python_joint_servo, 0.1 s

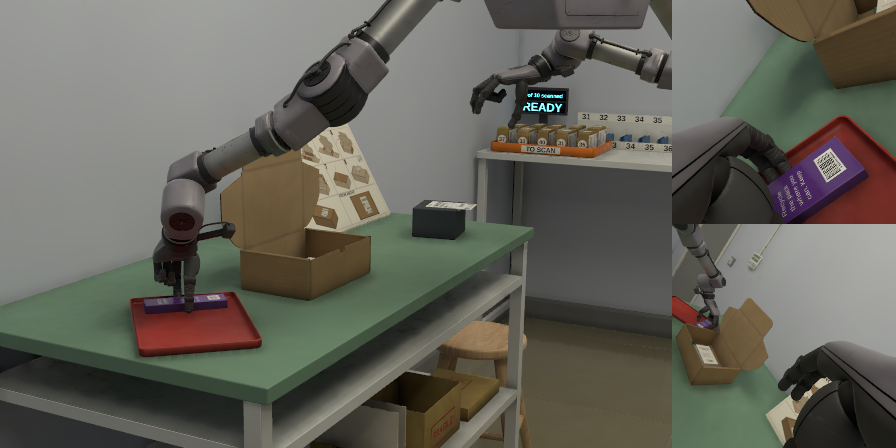R joints -19 45 138 74 -55 -34, 358 -200 1168, 18 33 -93, 44 82 38, 74, tips 15 2 124, 25 91 126, 5 91 125, -11 40 66, -27 38 60. L joints 7 42 42 91 -47 -80, 355 600 870, 0 0 -100, -94 35 0, 52, tips 15 -13 125, 24 -80 126, 5 -80 125, -11 -40 66, -27 -37 60. Torso joints 689. Base. Camera -1195 1422 1379, 78 -59 -21, -60 -80 0
right.servo_j([-0.330, 0.780, 2.417, 1.292, -0.958, -0.594])
right.gripper.move(0.074)
right.move_thumb(0.015, 0.002, 0.124)
right.move_index(0.025, 0.091, 0.126)
right.move_middle(0.005, 0.091, 0.125)
right.move_ring(-0.011, 0.040, 0.066)
right.move_little(-0.027, 0.038, 0.060)
left.servo_j([0.115, 0.741, 0.739, 1.592, -0.823, -1.391])
left.gripper.move(0.052)
left.move_thumb(0.015, -0.013, 0.125)
left.move_index(0.024, -0.080, 0.126)
left.move_middle(0.005, -0.080, 0.125)
left.move_ring(-0.011, -0.040, 0.066)
left.move_little(-0.027, -0.037, 0.060)
torso.move(0.689)
base.move(0.000, 0.000, 0.000)

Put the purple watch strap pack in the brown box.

right.move_index(0.024, 0.092, 0.126)
left.gripper.move(0.043)
left.move_thumb(0.015, -0.018, 0.125)
left.move_index(0.024, -0.075, 0.126)
left.move_middle(0.005, -0.075, 0.125)
